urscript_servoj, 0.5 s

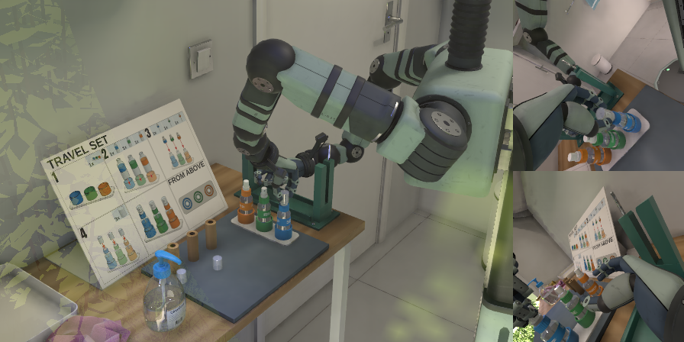R joints 67 43 44 86 -58 -13 -16, 476 -91 99, -6 100 -4, 100 6 0, 40, tips 13 13 104, 20 66 105, 5 66 105, -8 34 55. L joints 119 11 29 104 -7 -28 -99, 405 8 129, 0 -2 -100, 35 94 -2, 14, tips 12 -26 104, 20 -53 105, 5 -52 105, -8 -36 47. Torso joints 798. Base. Camera -63 1332 953, 33 -81 -48, -93 -37 0
servoj([1.1628, 0.7591, 0.7653, 1.5021, -1.0138, -0.2308, -0.2714]) # right
rq_move(127) # right
set_thumb([0.013, 0.013, 0.104]) # right
set_index([0.020, 0.066, 0.105]) # right
set_middle([0.005, 0.066, 0.105]) # right
set_ring([-0.008, 0.034, 0.055]) # right
servoj([2.0777, 0.1890, 0.5125, 1.8162, -0.1277, -0.4836, -1.7309]) # left
rq_move(211) # left
set_thumb([0.012, -0.026, 0.104]) # left
set_index([0.020, -0.053, 0.105]) # left
set_middle([0.005, -0.052, 0.105]) # left
set_ring([-0.008, -0.036, 0.047]) # left
set_torso([0.798])
set_base([0.000, 0.000, 0.0000])

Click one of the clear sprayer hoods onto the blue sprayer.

servoj([1.1624, 0.7579, 0.7668, 1.4982, -1.0129, -0.2319, -0.2678]) # right
set_thumb([0.013, 0.012, 0.104]) # right
servoj([2.0318, 0.1904, 0.5212, 1.7936, -0.1090, -0.4709, -1.7580]) # left
rq_move(255) # left
set_thumb([0.014, -0.037, 0.100]) # left
set_index([0.019, -0.047, 0.103]) # left
set_middle([0.005, -0.047, 0.103]) # left
set_ring([-0.008, -0.035, 0.047]) # left
set_base([0.000, 0.000, -0.0004])
